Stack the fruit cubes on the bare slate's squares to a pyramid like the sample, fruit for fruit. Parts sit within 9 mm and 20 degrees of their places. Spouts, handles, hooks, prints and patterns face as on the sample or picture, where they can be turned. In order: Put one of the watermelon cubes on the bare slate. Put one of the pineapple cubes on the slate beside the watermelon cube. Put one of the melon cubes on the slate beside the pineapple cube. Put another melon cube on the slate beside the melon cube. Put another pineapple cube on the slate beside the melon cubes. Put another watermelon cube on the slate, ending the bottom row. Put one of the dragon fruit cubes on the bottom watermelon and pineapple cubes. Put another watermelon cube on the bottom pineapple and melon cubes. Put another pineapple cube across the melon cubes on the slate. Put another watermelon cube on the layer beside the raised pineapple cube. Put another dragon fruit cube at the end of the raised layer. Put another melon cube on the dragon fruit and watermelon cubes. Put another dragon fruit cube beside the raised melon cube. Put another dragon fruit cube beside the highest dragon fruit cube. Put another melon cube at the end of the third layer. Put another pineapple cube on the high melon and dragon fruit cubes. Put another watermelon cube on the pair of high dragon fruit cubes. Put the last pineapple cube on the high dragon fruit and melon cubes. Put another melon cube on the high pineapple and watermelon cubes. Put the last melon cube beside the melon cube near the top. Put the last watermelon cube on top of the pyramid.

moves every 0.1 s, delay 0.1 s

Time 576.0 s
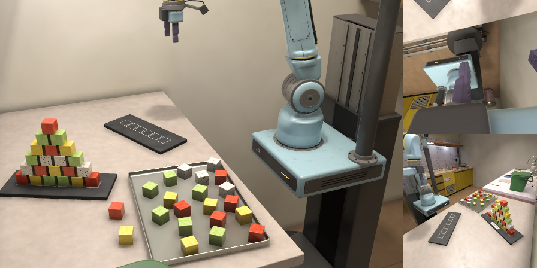C527 R480598598500600500463500593072e561538594

hold
B500504500
B500514500
B500527500
B500541500
B500551500
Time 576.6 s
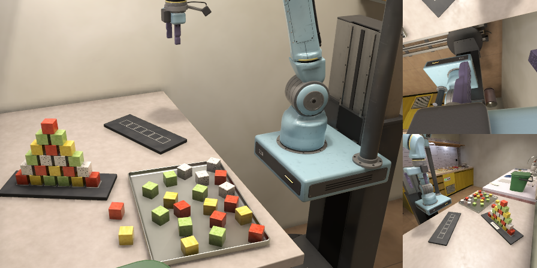C527 R482598591500600500463500593072e563538589

B500557501
B499559501
B499559500
B500555500
B500547500
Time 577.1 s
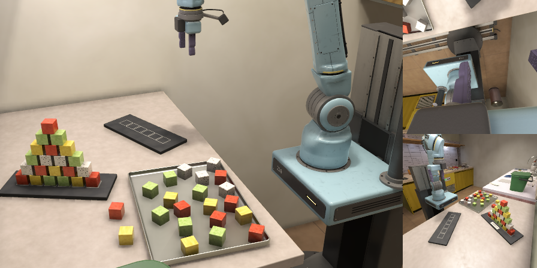C527 R494598562500600500463500593072e574538561

B500536500
B500523500
B500510500
hold
hold
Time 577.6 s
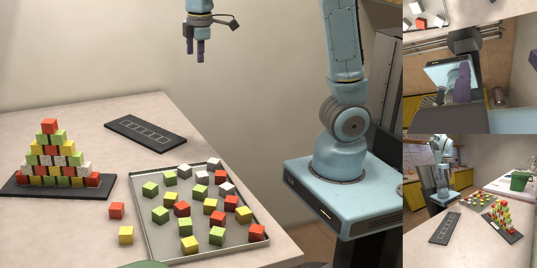C527 R499598549500600500463500593072e580538545

hold
hold
hold
R501504497500500500474
R502508493
R504516486500502500500
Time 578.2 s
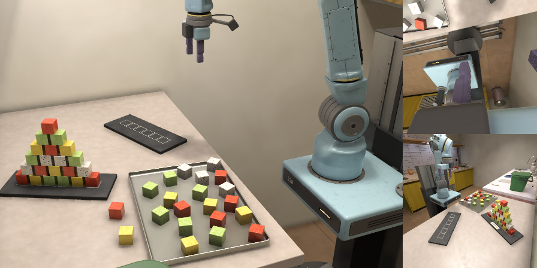C527 R499599549500600500463500593071e580538545

R506523479500505500500
R508531472500506500500
R509536468500507500500
R510540465500508500500
R509539466500509500500
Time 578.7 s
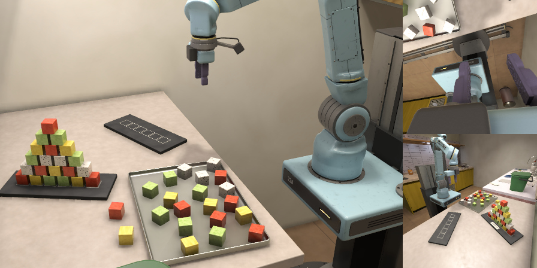C527 R503612537500600500471500596046e580538543

R509538467500508500500
R510539466500508500500
R510539466500508501500
R509538466500508501500
R509539466500508500500
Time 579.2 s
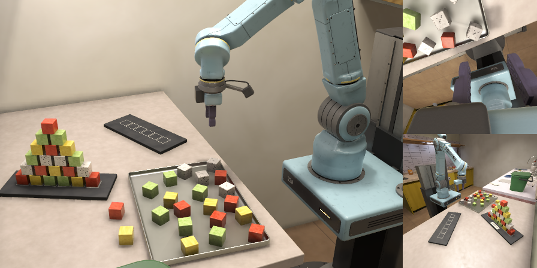C527 R508634518500600500486500599046e575539537

R509539468499508500500
R509535472499508500500
R507528478500508500500
R504520486500507500500
R502513494500505500500
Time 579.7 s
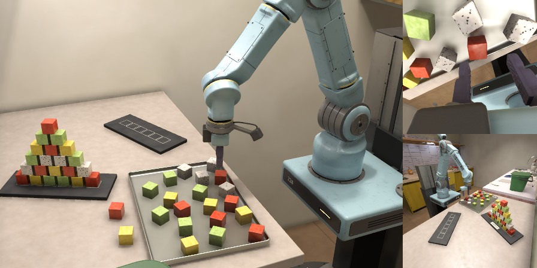C527 R513653502500600500502500600046e565544526

R500506499500503500500
hold
hold
hold
hold
R500505500500502500500
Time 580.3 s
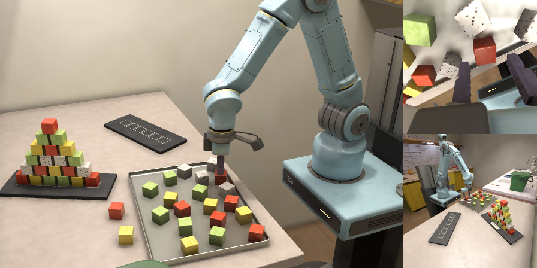C527 R513657501500600500507500600046e563545524

R500511501500503500500
R500515502500502500500
R500514503
R500511503500501500500
R500507503
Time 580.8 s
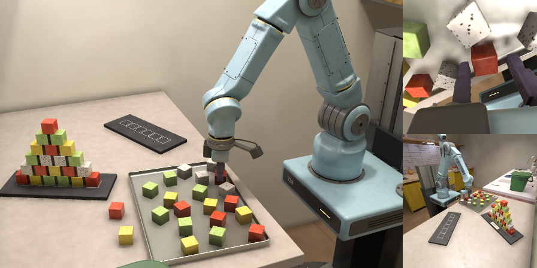C527 R513663501500600500510500600046e560547522

hold
hold
R500500500500500500483
hold
hold
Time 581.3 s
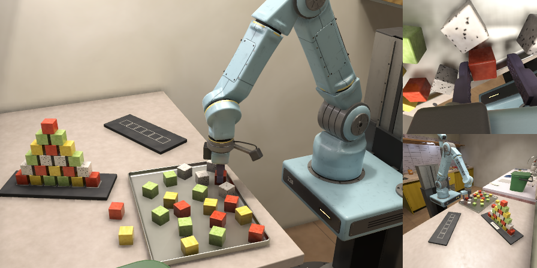C527 R513664502500600500510500599043e559548522

hold
hold
hold
R500495500
R500488500
R498476502500502500500
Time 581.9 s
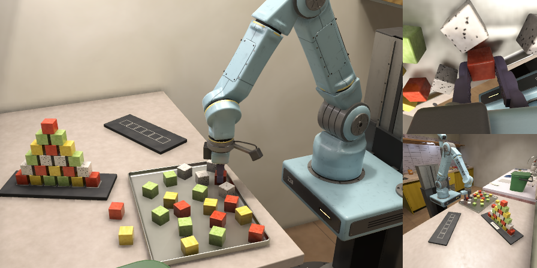C527 R513663502500600500510500599030e559548522

R495468507500504500500
R485467518500506500500
R474472530500507500500
R466481538500507500500
R464489542500507500500
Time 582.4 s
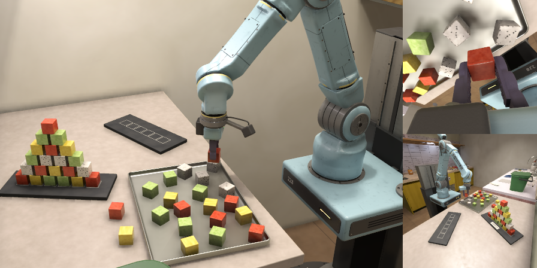C527 R507648509500600500518500598030e565544529

R463496542500508500500
R463499542500508500500
R463500543500507500500
R463501542500507500500
R463502542500508501500
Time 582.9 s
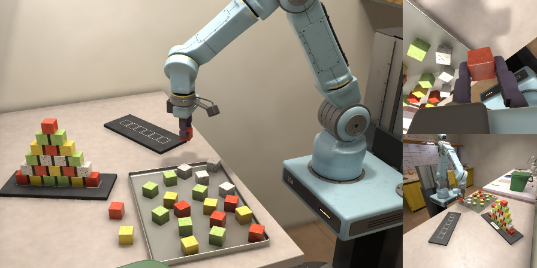C527 R487645532500600500532500595030e554548535

R463503542500508501500
R463504542500507500500
R463504542500507500500
R463504542501508500500
R463504543501508501500
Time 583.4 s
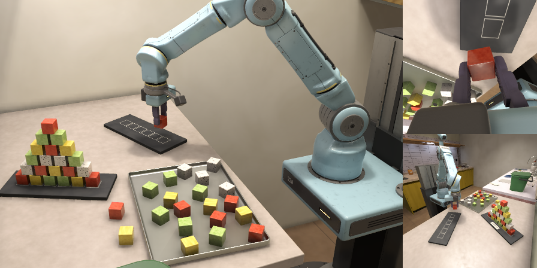C527 R466647555500600500545500589030e538558543

R463505541500507501500
R463505542500507500500
R463506542500508500500
R464507541500508501500
R469506536500507501500
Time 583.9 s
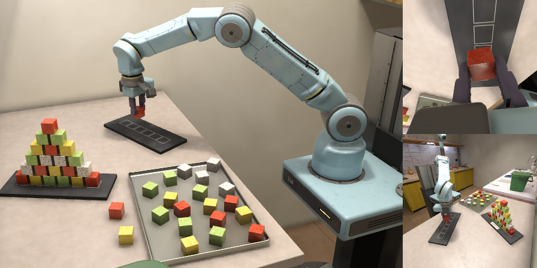C527 R446650578501600500557499582030e521575555

R474506529500507500500
R482507519500506500500
R490507510500505501500
R497503504
hold
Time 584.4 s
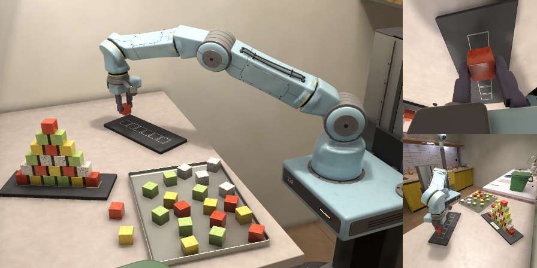C527 R435654592500600500567500574030e511594565

R500500500
hold
R500501499
R500507499
R500513500
R500517500
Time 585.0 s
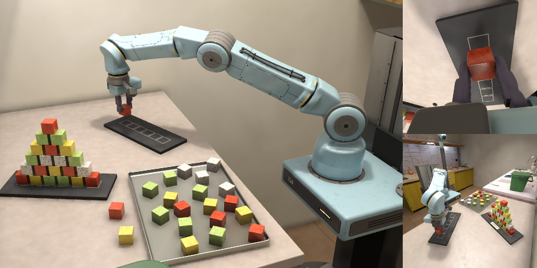C527 R435655592500600500567500574030e511594565

R500517500
R500513500
R499508500500500500517
R500503500
hold
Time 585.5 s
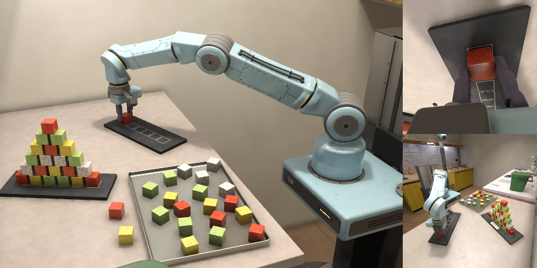C527 R434662592500600500567500574030e510596565

hold
hold
hold
R499495499
R499489496
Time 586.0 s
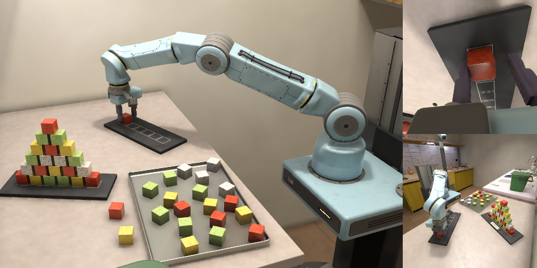C527 R434662592500600500567500574047e510596565

R501482488500499500500
R505478478500497500500
R511481465500495500500
R517487454500493500500
R520493448500493500500
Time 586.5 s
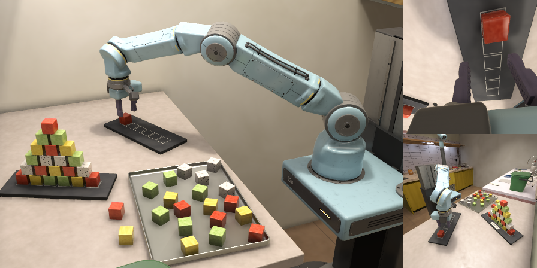C527 R437653580500600500563500578047e513588558

R521496447500494500500
R521498448500494500500
R522499448500493499500
R522499448500493499500
R522500448500493500500
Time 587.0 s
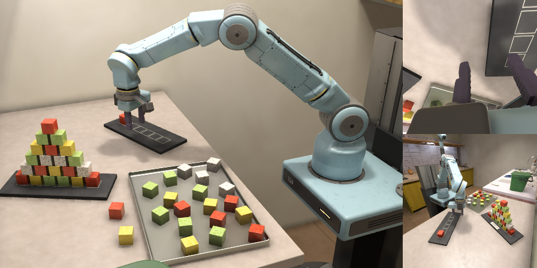C527 R449652551500600500553500585047e524572542

R522501448500493500500
R522501447500493500500
R521501448500494500500
R522501449500494499500
R522502449500493499500
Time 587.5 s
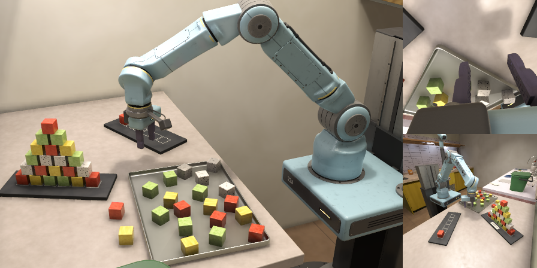C527 R461652523499600500542500591047e533564529

R522502448500493500500
R522502447500493500500
R522503448500493500500
R521503448500493500500
R521503450500494500500
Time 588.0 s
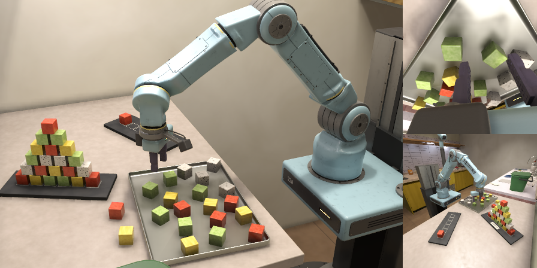C527 R473653495500600500529500596047e541561516

R519504456500494500500
R515505464500493500500
R510506476500494500500
R505506487499496500500
R502504495
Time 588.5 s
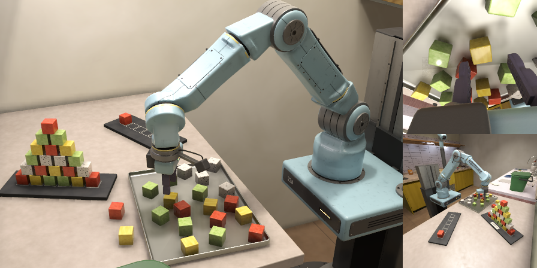C527 R481656475500600501518500598047e544563507

R500501500500499500500
hold
R500500500
R500501500
R500507500
R499513501500501500500
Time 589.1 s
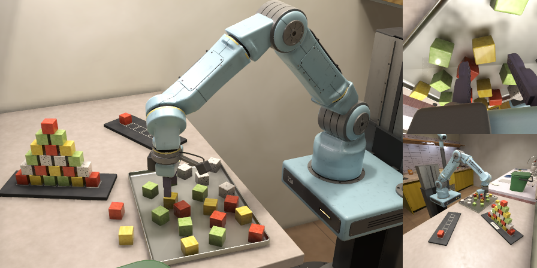C527 R481657475500600500517500599047e544563506

R499517502
R500518503500501500500
R501513503
R501508502
hold
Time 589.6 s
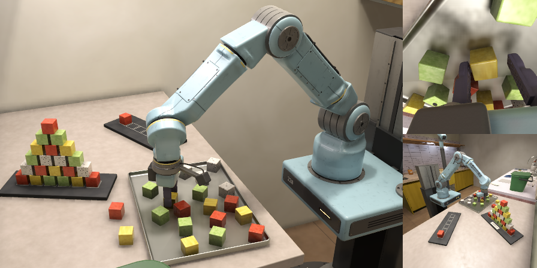C527 R481664476500600500518500598047e542566505

hold
R500500500
R500500501500500500483
hold
R500500500
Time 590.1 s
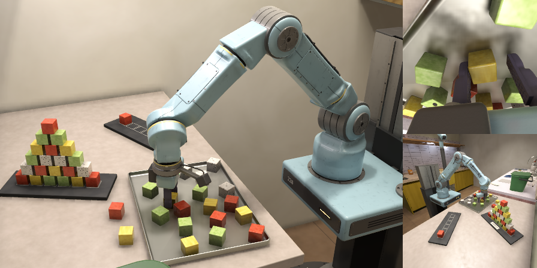C527 R481665476500600500518500598042e541566505

hold
hold
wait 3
R500495500
R500488501
R499478504500502500500
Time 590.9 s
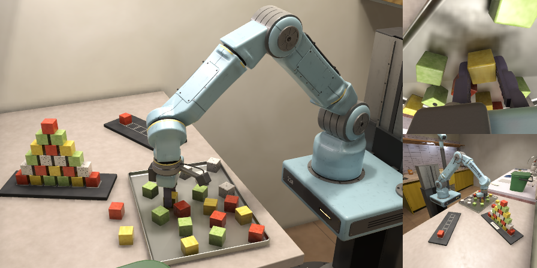C527 R481664476500600500518500598030e542566505

R496471510500504500500
R490472525500505500500
R485477539500506500500
R483485548500506500500
R482491550500506500500
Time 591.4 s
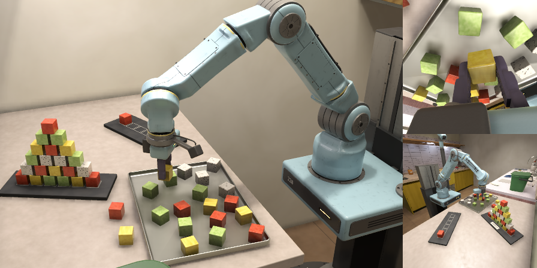C527 R476651489500600500527500596030e544560512

R481497551500507499500
R481499551500507500500
R481500551500507500500
R481500551500506500500
R481501551500506500500
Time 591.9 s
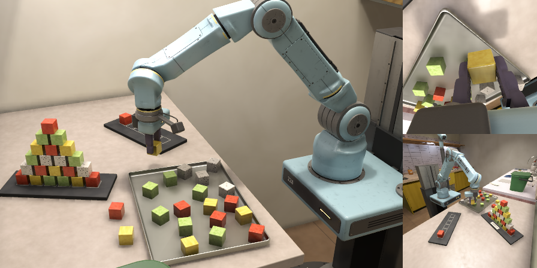C527 R466649517500600500538500592030e539560524

R482501551500507500500
R481501551500507500500
R481503550500506500500
R482503550500506500500
R481503551501507500500
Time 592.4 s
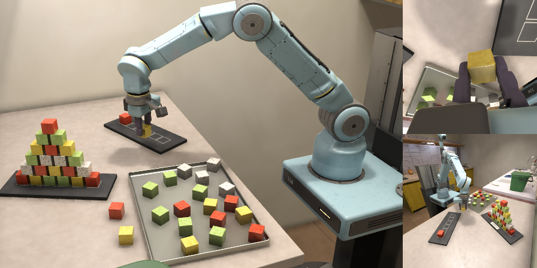C527 R456650544500600500549500587030e531564536

R481503550501507500500
R481503550500506501500
R481504551500506501500
R482505549500507500500
R484505543500507500500
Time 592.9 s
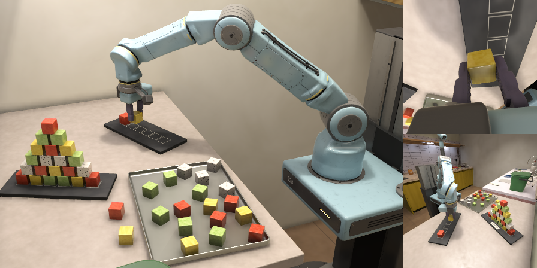C527 R446652572500600500559500580030e522574549

R487505536500506500500
R492506523500505500500
R496507512500504500500
R498503504500503501500
R499501501
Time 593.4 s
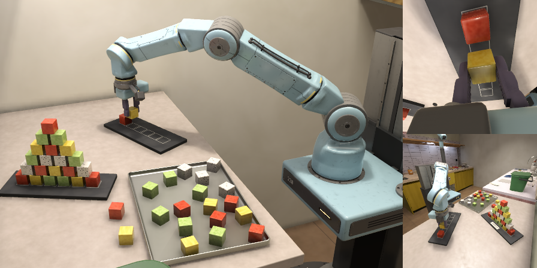C527 R441655586500600500567500574030e516584559

hold
hold
R500506500
R501513500
R501517501
R500516500
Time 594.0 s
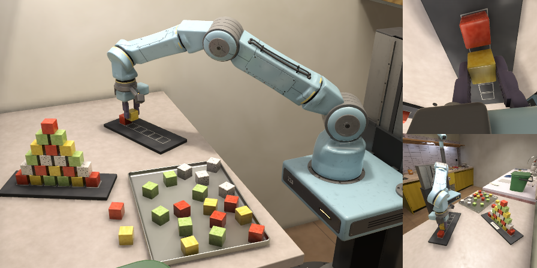C527 R441658586500600500568501574030e515585559

R500512500
R500507500500500500516
R500503500
hold
hold
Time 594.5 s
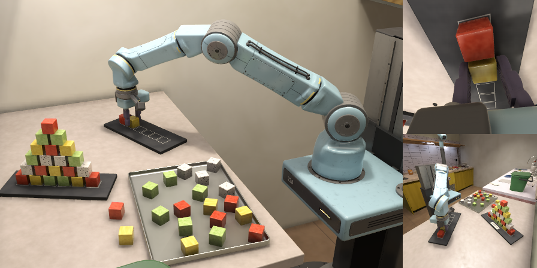C527 R441663586500600500568501574039e514586559

hold
hold
R500495500
R499489497500499500500
R501481490501495500500
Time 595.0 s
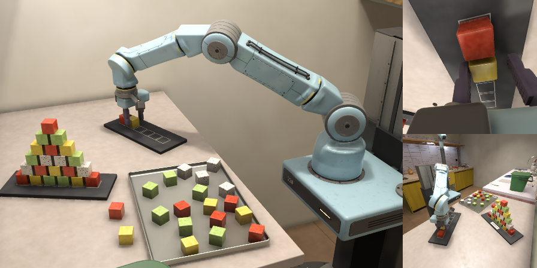C527 R441662586500600500568500574046e514586559

R504477481501491500500
R511479468500488500500
R518486458500486500500
R522492451500484500500
R523496451500484499500
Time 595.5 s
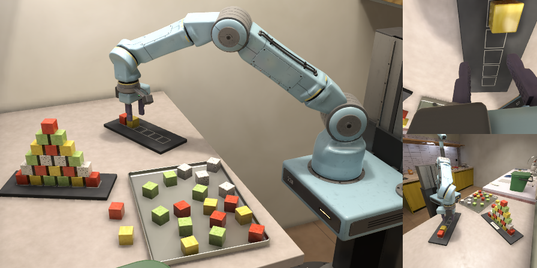C527 R447653570499600500551500586046e520576552

R523499453500484499500
R524500452500484500500
R524500453500484500500
R524500452500484500500
R524501452500484500500
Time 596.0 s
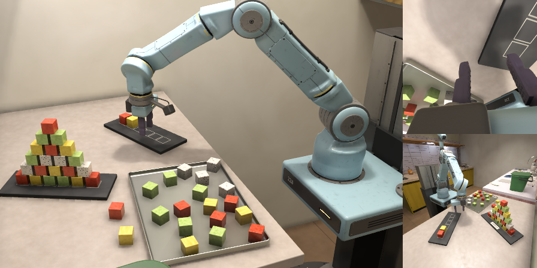C527 R459652544500600500523500597046e531564540

R524501452500484499500
R524502453500484499500
R524503452500484500500
R524503452500484500500
R523503454500484500500
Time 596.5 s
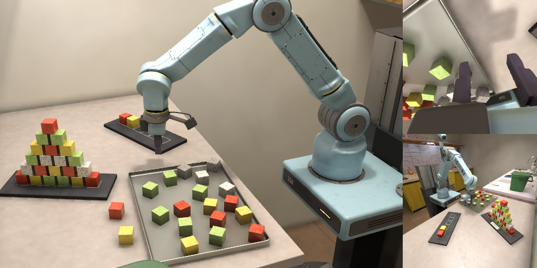C527 R473653518500600500493500600046e540558531

R520504460500484500500
R517505467500485500500
R511506479500487500500
R506506489500490500500
R502504496500495499500
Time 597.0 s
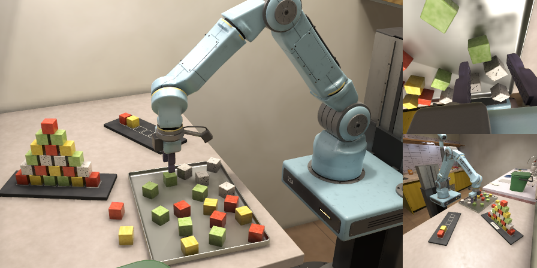C527 R482656501499600500466499594046e544556524

hold
R499500500499500500500
hold
hold
R501506500
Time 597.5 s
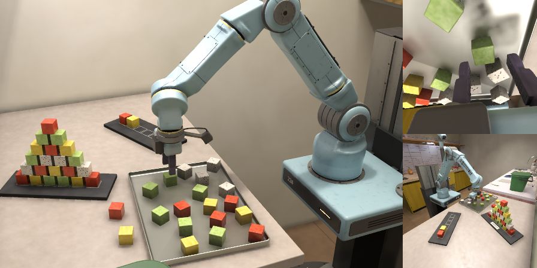C527 R482657500500600500463500593046e543557524

R501513500
R499518501
R499518502
R499513503
R499507502
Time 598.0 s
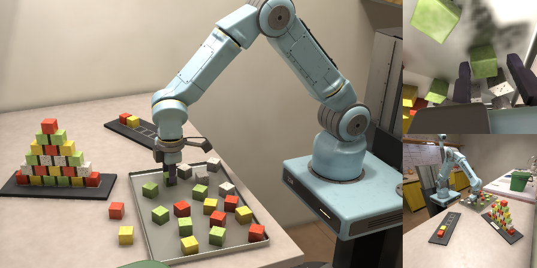C527 R482664500500600500463500593046e540559523

R500503502
hold
R500500500
R500500499500500500483
hold
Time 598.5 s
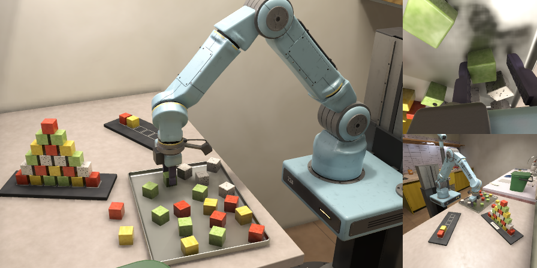C527 R482665501500600500463500593046e539560523

R500500500
hold
hold
hold
R500495500
R500489501500501500500
